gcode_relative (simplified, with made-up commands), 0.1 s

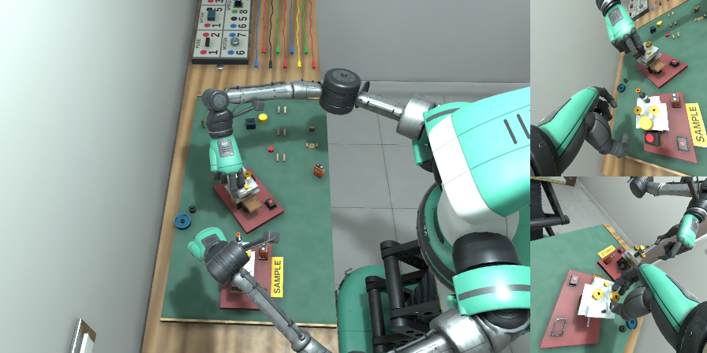R 585 -160 148, 1 1 -100, -27 96 1, 19, tips 14 29 125, 24 64 126, 5 62 124, -10 42 57, -22 41 52. L 605 75 182, 0 0 -100, -50 87 0, 38, tips 15 -10 114, 15 -83 115, 6 -43 74, -10 -41 66, -22 -39 60. Base. Camera 488 522 1157, 2 -57 -82, -100 -2 0

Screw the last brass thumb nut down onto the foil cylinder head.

T1 G91 G1 X0.0 Y0.0 Z0.0 A0.1 B0.0 C0.4 S18.8
T2 G91 G1 X0.0 Y0.0 Z0.0 A0.0 B0.0 C0.0 S37.9
